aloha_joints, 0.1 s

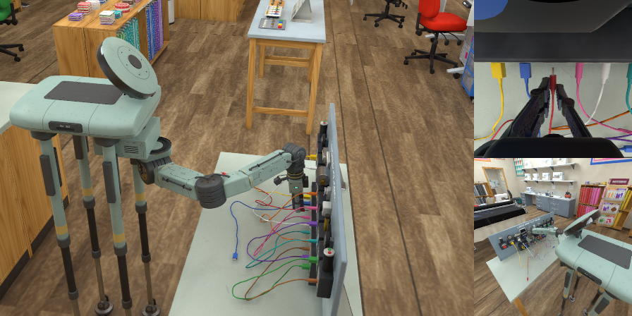R joints 47 103 -84 93 96 -89 47, 797 5 83, 16 0 -99, 0 -100 0, 11. Torso joints 583. Base. Camera 730 -1613 1259, -10 85 -52, 99 13 3
[0.827, 1.791, -1.461, 1.628, 1.681, -1.555, 0.817, 0.09, 0.583, 0.000, 0.000, 0.000]

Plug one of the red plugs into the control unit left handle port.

[0.827, 1.791, -1.460, 1.628, 1.682, -1.555, 0.817, 0.00, 0.583, 0.000, 0.000, 0.000]
